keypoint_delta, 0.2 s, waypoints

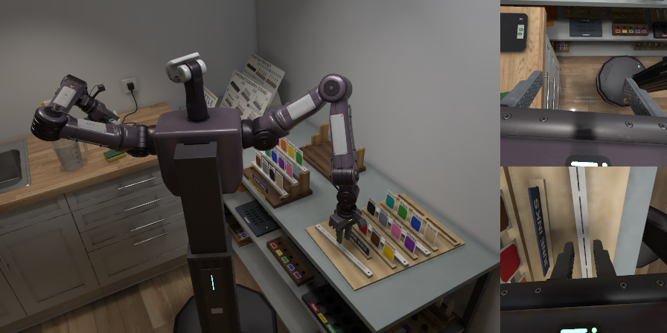R 289 1087 1092, 0 100 0, -87 0 -50, 26. L -600 803 1529, 59 77 24, 38 0 -93, 110. Base. Camera 1162, -3 57 82, 100 5 0

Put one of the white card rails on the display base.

R501532501501501500501501500 L501500500499500500499499500 B500500500
